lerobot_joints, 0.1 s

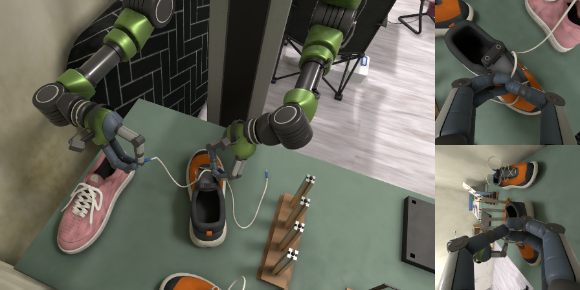R joints 20 2 82 98 -98 67, 519 -135 213, 38 79 -48, 12 -56 -82, 0, tips 0 -7 130, 12 5 130, -12 6 130. L joints -11 -10 97 56 -83 42, 444 11 112, 45 -43 -78, -64 -76 5, 0, tips 0 5 130, 12 -4 131, -12 -4 132. Torso joints 773. Base. Camera 810 71 790, -55 -8 -83, -22 98 4
{"right_j1.pos": 19.8, "right_j2.pos": 1.6, "right_j3.pos": 81.7, "right_j4.pos": 98.2, "right_j5.pos": -98.1, "right_j6.pos": 66.5, "right_grip.pos": 0, "right_thumb_x.pos": 0.0, "right_thumb_y.pos": -6.7, "right_thumb_z.pos": 129.7, "right_index_x.pos": 11.5, "right_index_y.pos": 5.2, "right_index_z.pos": 129.6, "right_middle_x.pos": -11.5, "right_middle_y.pos": 6.3, "right_middle_z.pos": 130.3, "left_j1.pos": -10.9, "left_j2.pos": -9.8, "left_j3.pos": 96.9, "left_j4.pos": 55.5, "left_j5.pos": -83.4, "left_j6.pos": 42.1, "left_grip.pos": 0, "left_thumb_x.pos": 0.0, "left_thumb_y.pos": 5.2, "left_thumb_z.pos": 129.7, "left_index_x.pos": 11.5, "left_index_y.pos": -4.0, "left_index_z.pos": 130.6, "left_middle_x.pos": -11.5, "left_middle_y.pos": -4.3, "left_middle_z.pos": 131.6, "t1.pos": 772.9, "forward.pos": 0.0, "left.pos": 0.0, "turn_left.pos": 0.0}

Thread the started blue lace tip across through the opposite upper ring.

{"right_j1.pos": 19.8, "right_j2.pos": 1.7, "right_j3.pos": 81.6, "right_j4.pos": 98.3, "right_j5.pos": -98.1, "right_j6.pos": 66.6, "right_grip.pos": 0, "right_thumb_x.pos": 0.0, "right_thumb_y.pos": -4.4, "right_thumb_z.pos": 128.5, "right_index_x.pos": 11.5, "right_index_y.pos": 5.6, "right_index_z.pos": 129.4, "right_middle_x.pos": -11.5, "right_middle_y.pos": 2.8, "right_middle_z.pos": 128.4, "left_j1.pos": -11.2, "left_j2.pos": -9.4, "left_j3.pos": 96.5, "left_j4.pos": 55.3, "left_j5.pos": -83.6, "left_j6.pos": 42.7, "left_grip.pos": 0, "left_thumb_x.pos": 0.0, "left_thumb_y.pos": 0.8, "left_thumb_z.pos": 127.4, "left_index_x.pos": 11.5, "left_index_y.pos": -1.6, "left_index_z.pos": 129.7, "left_middle_x.pos": -11.5, "left_middle_y.pos": 0.0, "left_middle_z.pos": 129.3, "t1.pos": 772.8, "forward.pos": -0.1, "left.pos": 0.1, "turn_left.pos": 0.0}
